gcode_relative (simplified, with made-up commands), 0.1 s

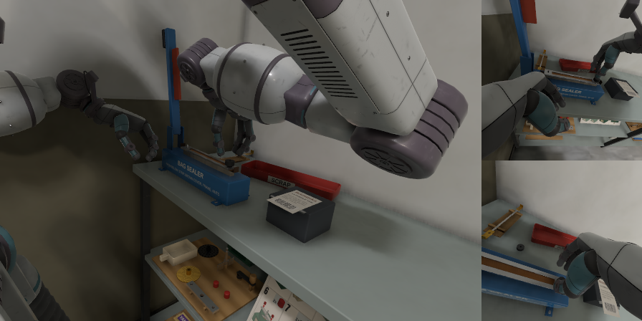R 475 110 141, 0 1 -100, 98 -19 0, 34, tips 21 30 153, 34 84 154, 9 85 154. L 293 273 107, 6 -71 -70, -98 -19 11, 30, tips 21 -33 153, 30 -83 155, 6 -83 155. Base. Camera -27 -439 334, 68 68 -29, 72 -68 10

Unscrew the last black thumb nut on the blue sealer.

T1 G91 G1 X-2.6 Y-4.4 Z-2.3 A0.0 B-0.1 C-2.8 S33.9
T2 G91 G1 X0.0 Y0.0 Z0.0 A0.0 B0.0 C0.0 S30.6
